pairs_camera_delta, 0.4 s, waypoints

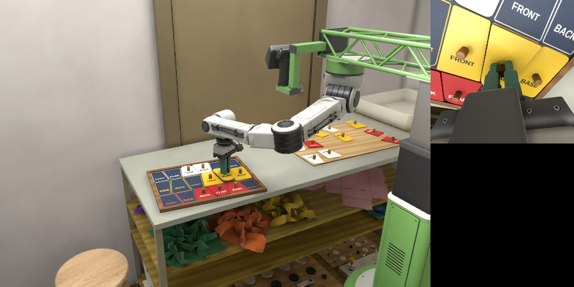R 42 113 1567, 3 92 39, 63 -32 71, 12. Base. Camera 762, -3 -92 -39

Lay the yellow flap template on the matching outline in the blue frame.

position x=+1 y=+9 z=+4 grip=-12 | base forward=+0 left=+0 turn_left=+0.0
